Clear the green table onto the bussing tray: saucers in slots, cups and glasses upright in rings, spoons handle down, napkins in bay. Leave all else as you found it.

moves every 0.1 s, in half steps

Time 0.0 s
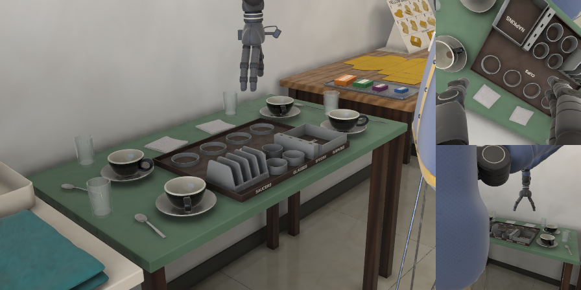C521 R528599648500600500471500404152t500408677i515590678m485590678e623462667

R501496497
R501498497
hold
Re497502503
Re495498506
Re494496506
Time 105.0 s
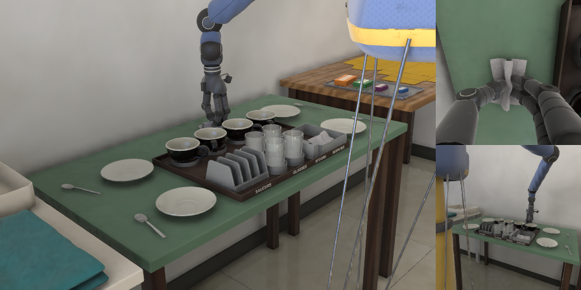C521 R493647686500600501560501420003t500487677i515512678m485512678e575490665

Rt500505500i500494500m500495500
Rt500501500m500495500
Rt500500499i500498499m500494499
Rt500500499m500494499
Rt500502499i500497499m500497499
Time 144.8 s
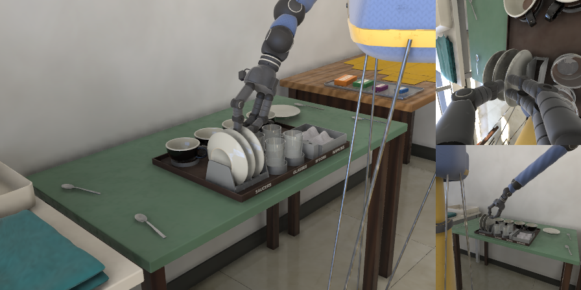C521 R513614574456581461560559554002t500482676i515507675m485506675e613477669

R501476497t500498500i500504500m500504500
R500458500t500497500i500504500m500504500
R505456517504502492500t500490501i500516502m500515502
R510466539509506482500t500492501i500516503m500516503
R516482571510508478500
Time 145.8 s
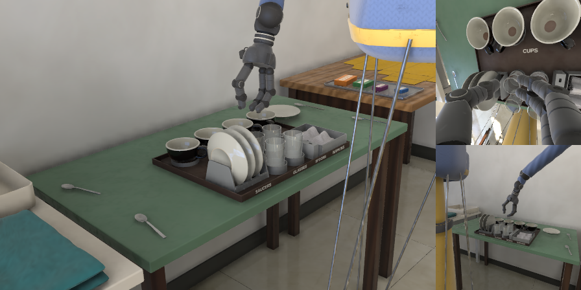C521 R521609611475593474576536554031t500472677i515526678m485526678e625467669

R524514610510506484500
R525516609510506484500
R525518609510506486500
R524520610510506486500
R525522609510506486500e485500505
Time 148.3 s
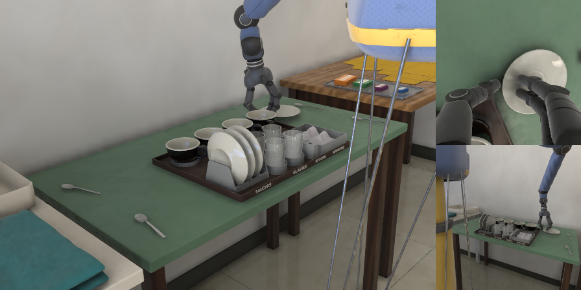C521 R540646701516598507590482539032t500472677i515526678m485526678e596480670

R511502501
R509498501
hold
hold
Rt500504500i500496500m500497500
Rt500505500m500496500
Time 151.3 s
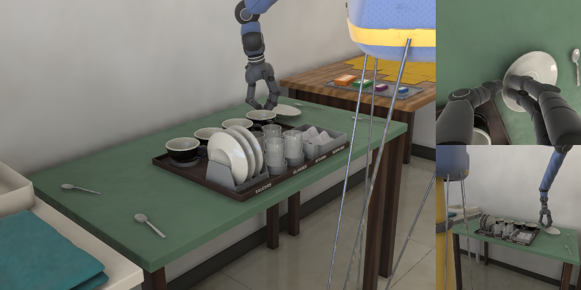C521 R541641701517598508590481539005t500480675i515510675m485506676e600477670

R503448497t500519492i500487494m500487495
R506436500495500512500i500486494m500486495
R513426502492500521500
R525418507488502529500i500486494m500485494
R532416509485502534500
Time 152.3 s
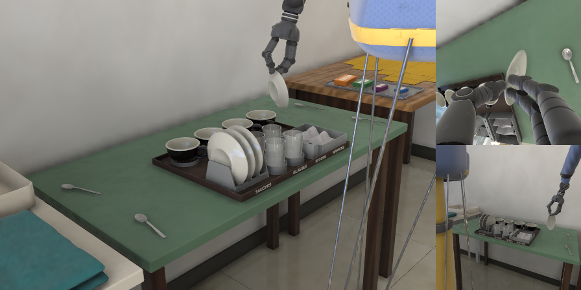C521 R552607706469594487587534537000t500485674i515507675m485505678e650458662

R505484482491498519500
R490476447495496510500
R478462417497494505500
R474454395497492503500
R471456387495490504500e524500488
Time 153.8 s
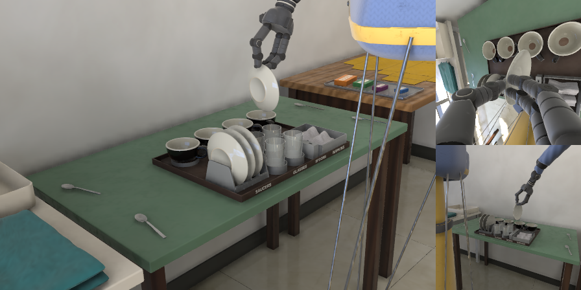C521 R531583627458586469570552549000t500484675i515507675m485505677e662456656

R470482384495490506500e469508516
R467484380495490506500e458510521
R469492380495490506500t500514494i500483491e447514525
R470500382495492506500e438518523
R469510386497492505500
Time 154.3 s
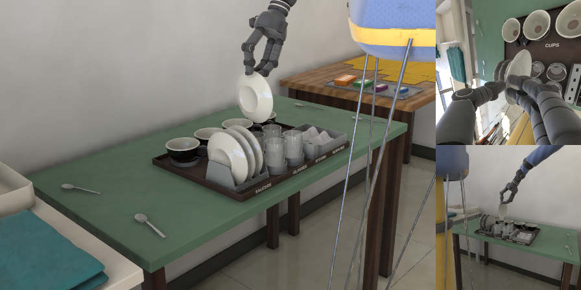C521 R522581595458583463563556553000t500484675i515506675m485505677e648460663

R472524396497492505500
R483534426497494505500
R495538462
R500522487
hold
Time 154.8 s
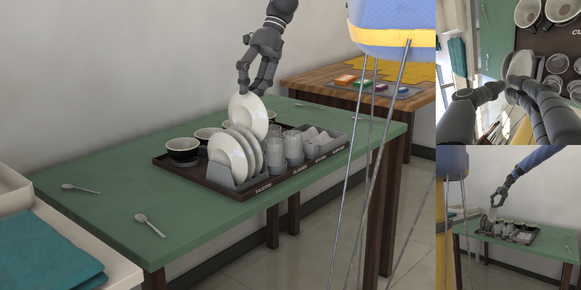C521 R517589578457581460560559555000t500484675i515506675m485505677e632465667

hold
Ri500483490
R501500497
R504508501498496501500
R508516506
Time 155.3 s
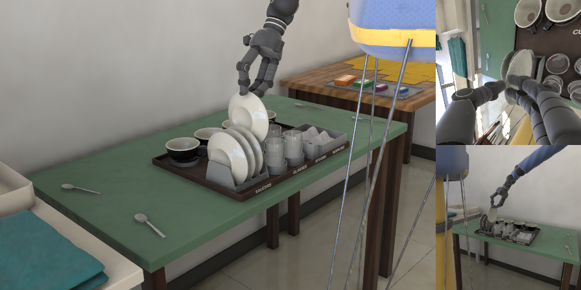C521 R518590579457581459559559555000t500484675i515506675m485505677e631465667

R508524506
R505530503501498502500
R504536499
R506542500
R507546502
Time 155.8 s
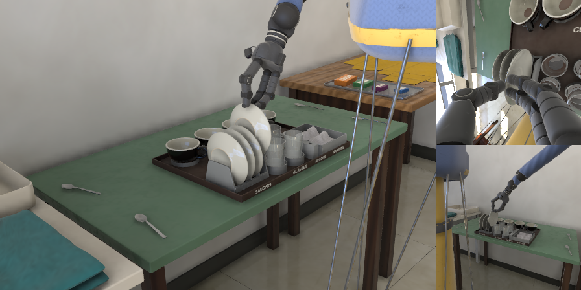C521 R519600580458580458557560556000t500484675i515506674m485505677e628468668

R507546502
R504544501t500514495i500482489
R504542499e471514503
R502532499
R499518498
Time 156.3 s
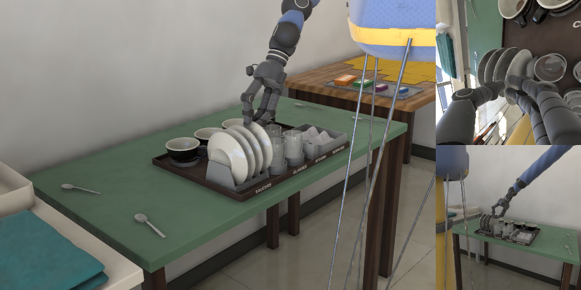C521 R520612581457580458557560556000t500483675i515505674m485505677e620472669

R503508497
hold
Rt500516493i500485491
hold
Rt500512495i500489494m500489495
Rt500504498i500496498m500496498
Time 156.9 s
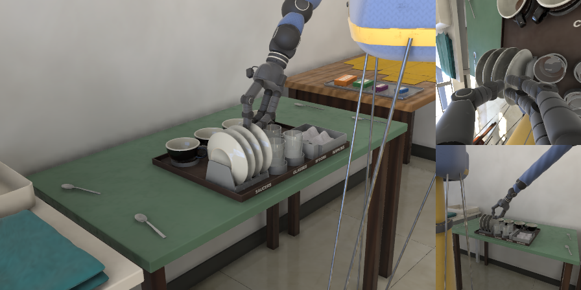C521 R520614581457580458557560556000t500481676i515504673m485504677e620472669

R501498497t500499500i500501500m500501500
Rt500498500i500502500m500503500
R503494497t500498500i500504500m500504500
R503484497t500497500i500504500m500505500
R501474497t500496501i500509503m500513501
R501470497i500510504m500513501
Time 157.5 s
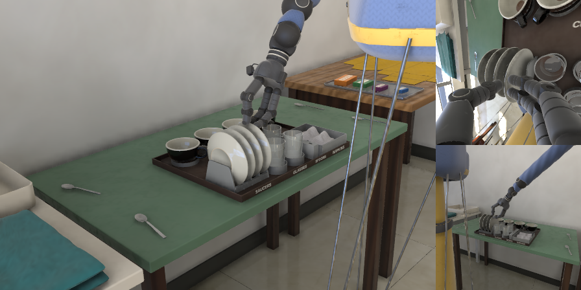C521 R520611581457580458557560556010t500477676i515510674m485510677e622471669

R501474497t500499501i500509504
R499484496t500502500i500506502
R499494498i500504501
hold
Ri500502501
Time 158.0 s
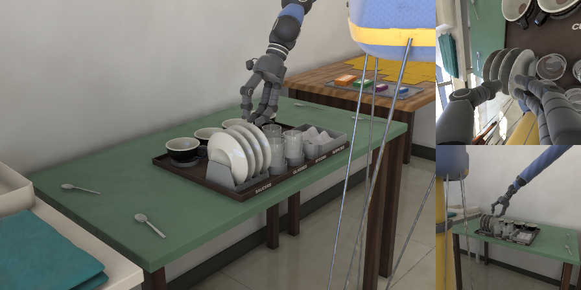C521 R520608581457580458558560556020t500477677i515519677m485520678e624470669

hold
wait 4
Rt500497501i500503501m500504501
Rt500482506i500520505m500520505
Rt500460507i500545506m500545506
R503496497t500440501i500552502m500552502
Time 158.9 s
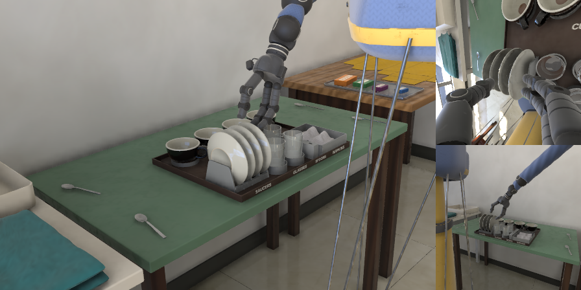C521 R520608581457580458558560556075t500451684i515549685m485549685e624470669

Rt500450495i500550495m500551495
Rt500468492i500532493
Rt500486495m500517495
hold
hold
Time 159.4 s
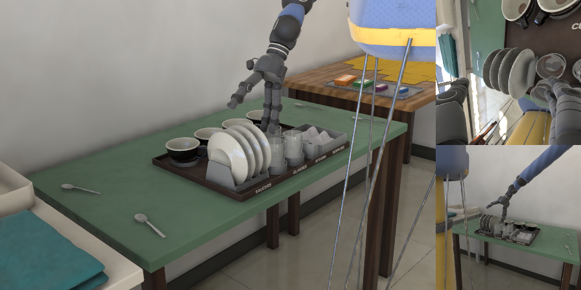C521 R520608581457580458558560556152t500408677i515590678m485590678e624470669

hold
R493476492503500497500t500509500i500492500m500492500
R485456484506502492500t500512500i500488500m500488500
R468446472509502489500t500511500i500489500m500489500
R454450460512502486500t500509499i500490499m500489499
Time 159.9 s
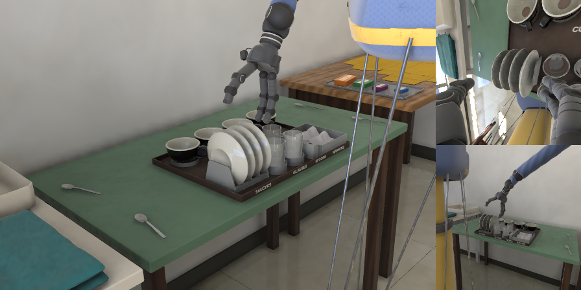C521 R515599577462585463562553558136t500420677i515578678m485578678e621469669

R441458451512502486500t500507500i500489500m500489500e392510508
R438470448512502486500t500507500i500489500m500489500e368506507
R435480447512502486500t500506500i500488500m500488500e356510501
R437488444512502486500t500507500i500489500m500488500e349512492
R437492444512502486500t500507500i500489500m500488500e342508482
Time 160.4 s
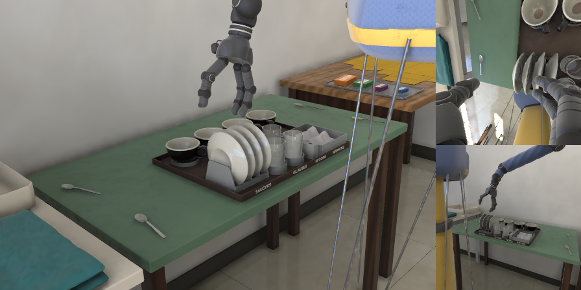C521 R499594564473592473569539561107t500431677i515561678m485560678e585472670

R437498444513502488500t500508500i500488500m500488500e341504472
R439504444511502488500t500508500i500488500m500488500e348502463
R439508444511502488500t500509500i500488497m500488495e351502452
R440512447511502488500t500509499i500488490m500488489e359500445
R440516447511502488500t500510499i500488485m500487483e368504438
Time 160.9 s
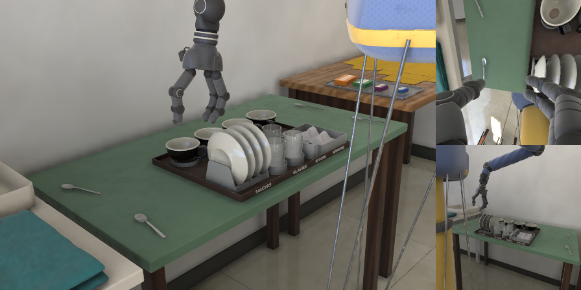C521 R482597550483597482574524563075t500443677i515542672m485540671e542473658

R442520447511502488500t500509500i500488485m500489487
R442524449511502488500t500512493i500489490m500489492
R443528451512502490500t500512489i500497496m500497498
R445532452512502490500t500512485i500496499m500496499
R448538453510502491500t500512488i500497500
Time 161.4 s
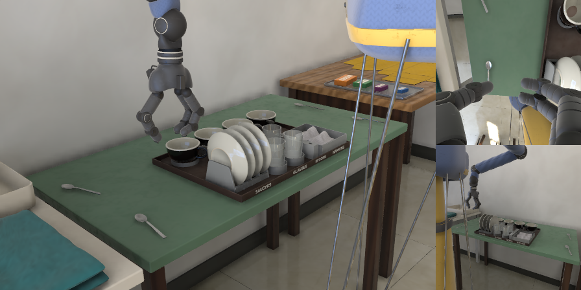C521 R466606537494599492577510564046t500462664i515530660m485530660e510476638

R448540455510502491500t500510493
R451544457510502491500t500505499i500499500e425522421
R454550460510500491500t500498503i500497499m500496499
R459554462510500493500t500494502i500499500m500499500
R464558465510502493500t500504498
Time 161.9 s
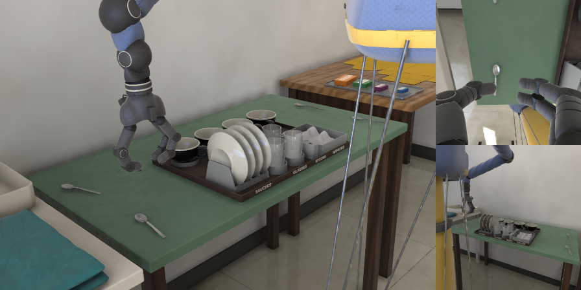C521 R453620527503600501577497563039t500465661i515527660m485527660e491484616

R468564470508502493500t500505497
R471566473506502494500
R477570480507502496500
R482570483507500496500
R490560486505500496500
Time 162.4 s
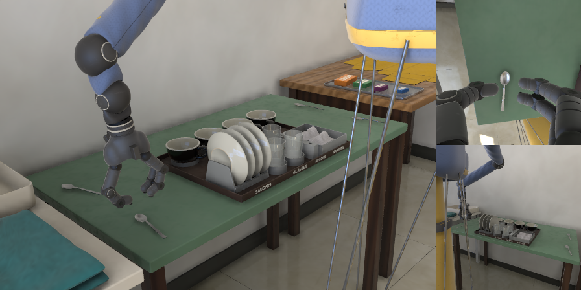C521 R446640522510599507578488562034t500471659i515527660m485527660e482496598

R495546491504500499500
R499526498
hold
hold
hold
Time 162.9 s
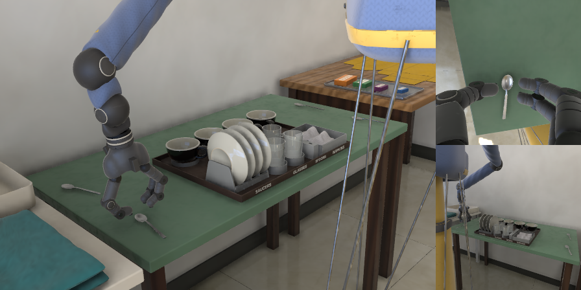C521 R446645521511599508578487561034t500471659i515527660m485527660e481501594

R501498496502502499500
R501502496502504499500
R499506498501504502500
R501508502
R502508499500502500500
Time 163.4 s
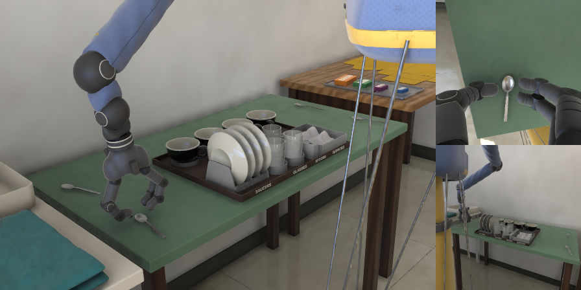C521 R446647521511599508579487559034t500471659i515527660m485527660e481502593

R501508497e497504490
R499510498
R499508498
R504508499
R502508499
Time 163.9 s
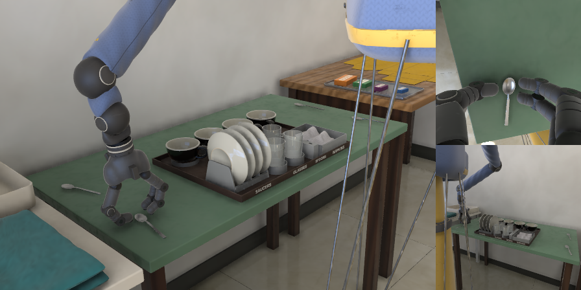C521 R446650521511599508580486559034t500471659i515527660m485527660e481503592

R502510499
R501510497
R501510497
R501508497
R502496499
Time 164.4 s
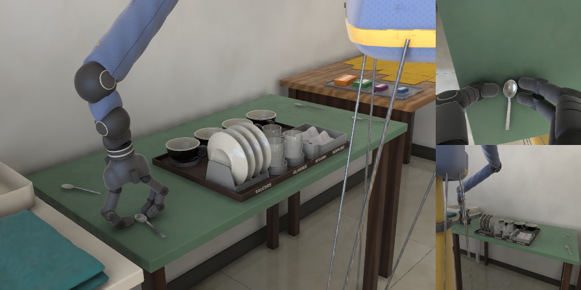C521 R446652521511599508580487559033t500472657i515527660m485527660e481505591

hold
hold
hold
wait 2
Rt500504500i500495500m500495500
hold
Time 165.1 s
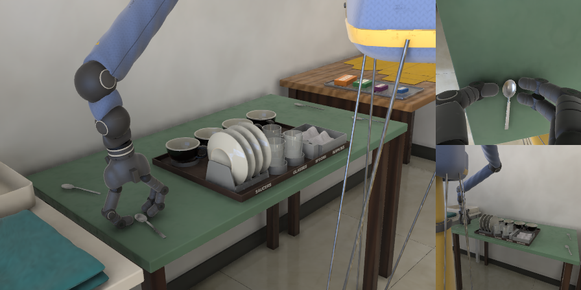C521 R446652521511599508580487559032t500472658i515527660m485526660e481505591

R501498497t500504500m500495500
Rt500503500i500495500m500495500
Rt500503500i500495500m500495500
Rt500503500m500495500
Rt500504500i500495500m500495500
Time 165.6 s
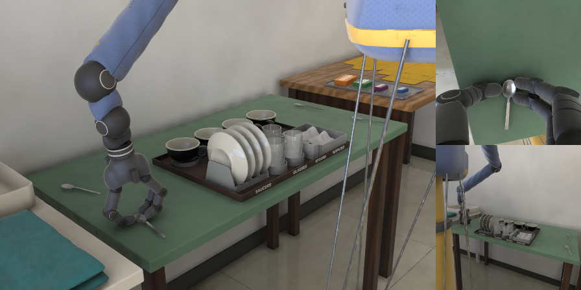C521 R446652521511599508580486559019t500477659i515519660m485519660e481505591

Rt500504500i500495500m500495500
Rt500504500i500495500m500499500
Rt500499499i500495500m500500499
Rt500501499i500500499m500498499
R503500497t500503498i500499498m500496498
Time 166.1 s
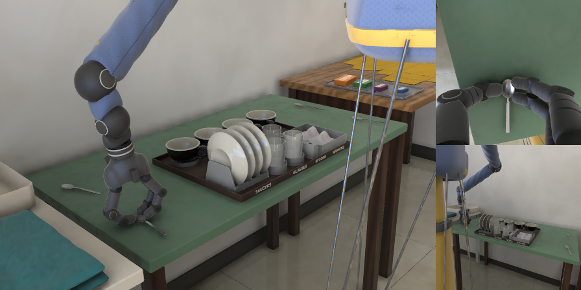C521 R446651521511599508580486559014t500479658i515514660m485517660e481505591

hold
R501500497i500499500
hold
R502500499
Rt500503499i500498499m500496498
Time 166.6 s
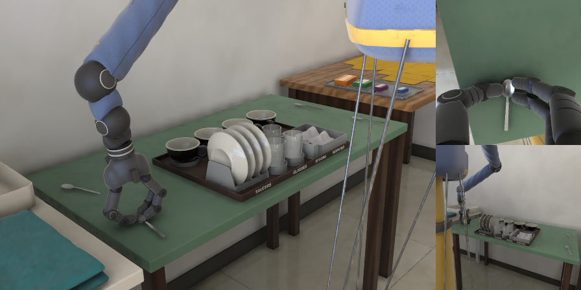C521 R446652521511599508580487559013t500480658i515515660m485517660e481505591

hold
hold
R501490497
R501482497
R502476499
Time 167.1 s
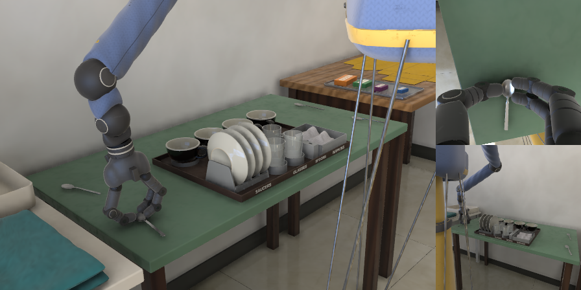C521 R446650521511599508580487559013t500480658i515515659m485517660e481504592

R502470499499506503500
R505448503496524508500
R511426507494544514500e531468574
R524414518489560518500e547458598
R537410524484568517500e569466615
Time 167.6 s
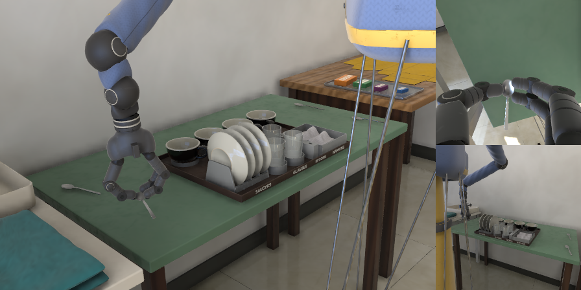C521 R448635523502600501594497533013t500480658i515515659m485517660e488496608

R545416530481570514500e590482621
R553428536479570513500e604490619
R558438539478568511500e615498613
R561446542477564507500e626502610
R564452543475562506500e637502604
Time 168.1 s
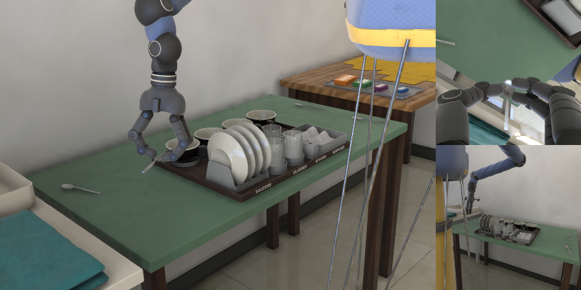C521 R462615533486598486595509469013t500480658i515515659m485517660e515493638

R564458545474560504500e643500596
R564464545471558503500e651498587
R566470544471554503500e656496577
R567472546471552501500e661492567
R569476546470550499500e663486559
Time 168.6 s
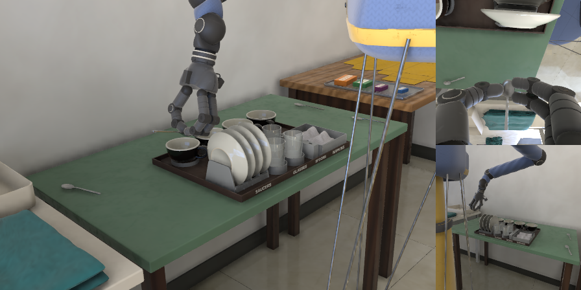C521 R479605546472592472564496423013t500480658i515515659m485517660e554492660

R569478546468550497500
R569480548466550498500
R570482552465548496500
R575486552463548495500
R577488554458550494500
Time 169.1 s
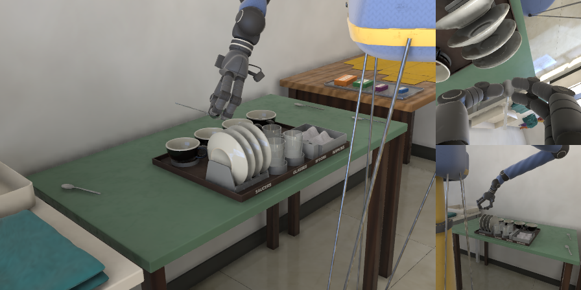C521 R498600559460583461522467408013t500480658i515514659m485516660e597484669

R582488556455552491500
R588490561450552488500
R596494567443556484500
R603498571436558482500
R604502572431556480500
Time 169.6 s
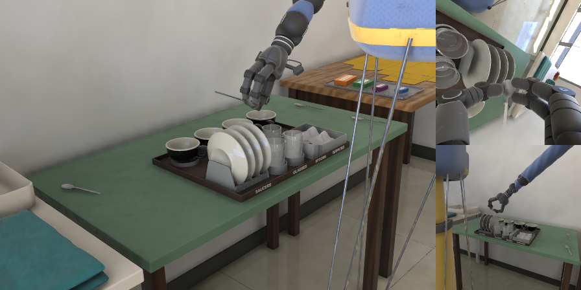C521 R521597577446566448472428437013t500480658i515514659m485516660e634466667

R603506571428552476500
R598510568425550473500
R593514563424546471500
R584518556426538471500
R574520548428532472500
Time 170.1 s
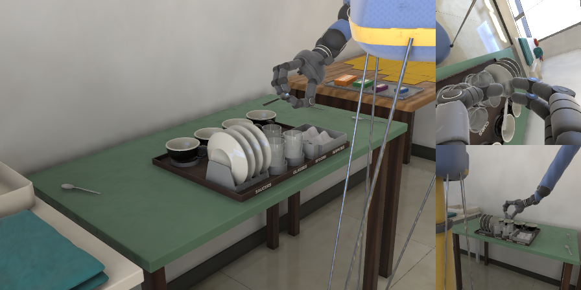C521 R546599595434542437438422513013t500480658i515514659m485516660e644458664

R562522537433526473500
R551524528438520475500
R541524523440518477500
R532526515442514476500e446584508
R521528508444512475500e439598504
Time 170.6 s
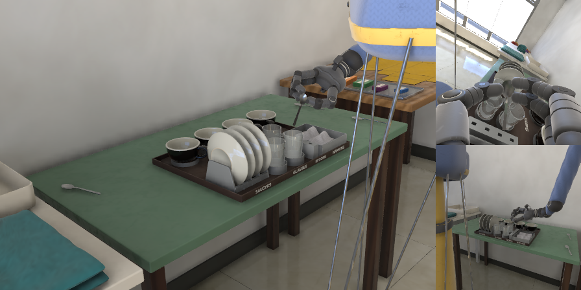C521 R559605604429521433431461561013t500480658i515514659m485516660e637471666

R514526504442510476500e439608498
R511524496450506480500
R501522491460504485500
R499514490476504491500
hold
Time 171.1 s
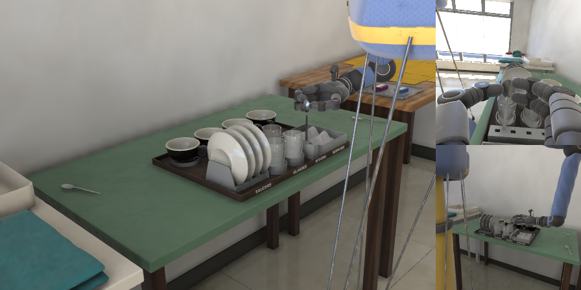C521 R561610605427505431431500573013t500480658i515514659m485516660e627491664

hold
hold
hold
R499498498
R497498499
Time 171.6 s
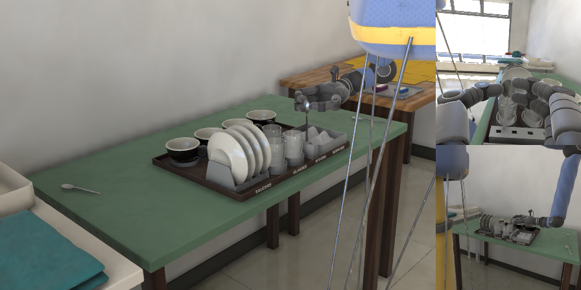C521 R561610605427505432432500573013t500480658i515514659m485516660e627492664

R497498499
R499498498500500500500
hold
hold
R506494494e506506500
R514492490e515504500
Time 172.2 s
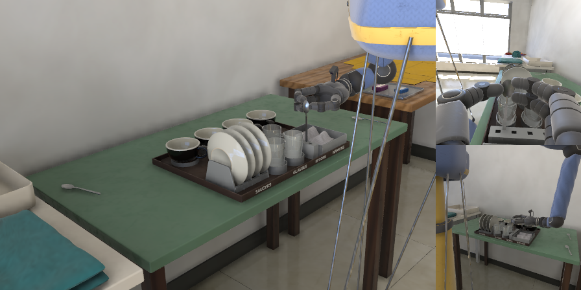C521 R561611605427505432432500573013t500480658i515514659m485516660e627492664

R514496485e514506498
R510500484e505512496
R505502488e501514496
hold
R501498497
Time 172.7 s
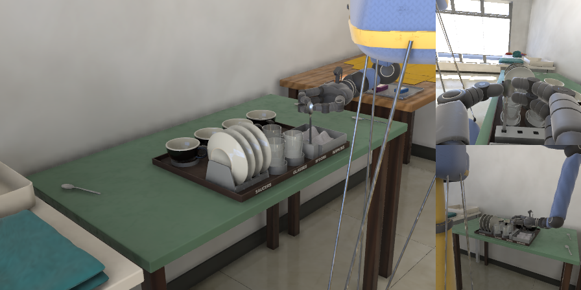C521 R563611602427505432432501573013t500480658i515514659m485516660e629492664

hold
hold
hold
hold
R503496495
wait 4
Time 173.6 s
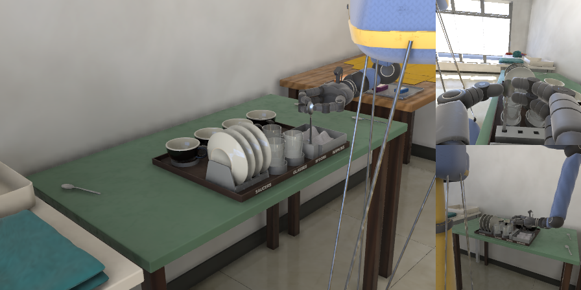C521 R564611602427505432432501573013t500480658i515514659m485516660e629492664

R500498500
R500500500
R499502498
R499504496
R499504496
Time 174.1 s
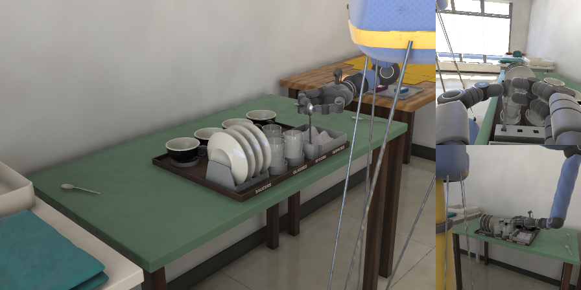C521 R563612602427505432432501573013t500480658i515514659m485516660e629493664

R501506496
R501506496e505520494
R501508496e508518493
R501508497
R499508498
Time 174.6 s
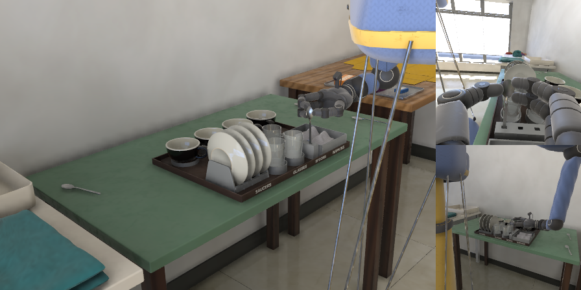C521 R563615602427505432432500573013t500480658i515514659m485516660e630496663

R501508497
R501508497
R501508497
R501508497i500497498m500497499
R501508497
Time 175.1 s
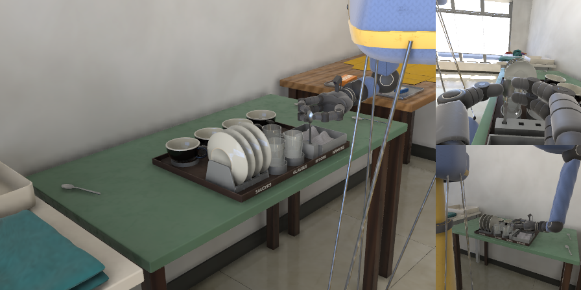C521 R563618602427505432432501573013t500480658i515514659m485516660e629499662

R501508497
R501508497e508520493
R501508497e510520493
R501510497
R499508498
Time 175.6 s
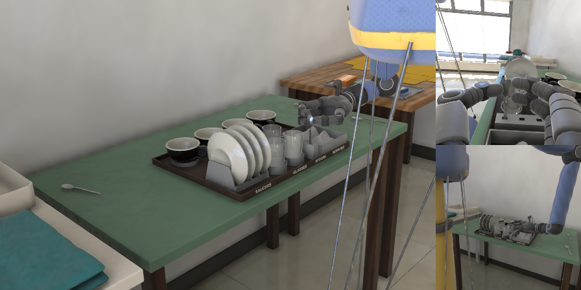C521 R564621603427505432432501573013t500480658i515514659m485516660e630502661

R499508498
R501506497
R501502497
hold
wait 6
Rt500502499i500499500m500498500
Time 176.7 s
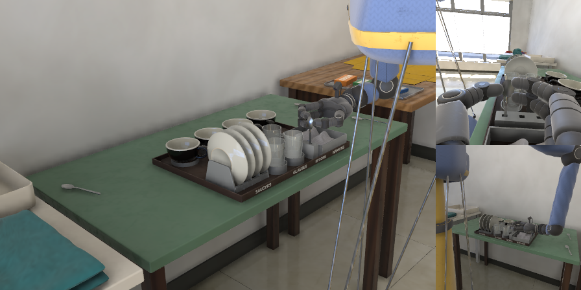C521 R564623603427505432432501573013t500480658i515514659m485516660e630504661

Rt500501500i500499500m500499500
Rt500499500i500501500m500501500
Rt500497500i500503500m500503500
Rt500495500i500504500m500505500
Rt500493500i500509500m500508500
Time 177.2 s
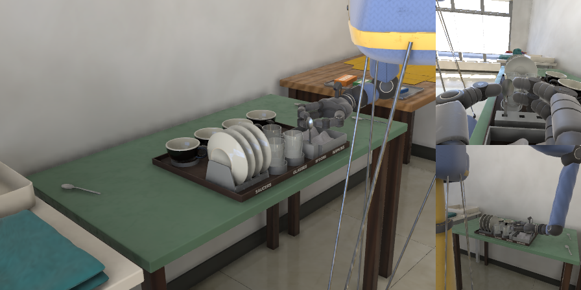C521 R564623603427505432432501573020t500476659i515517659m485519660e630504661

Rt500496500i500508501m500507500
Ri500507501
hold
hold
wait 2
R504496501
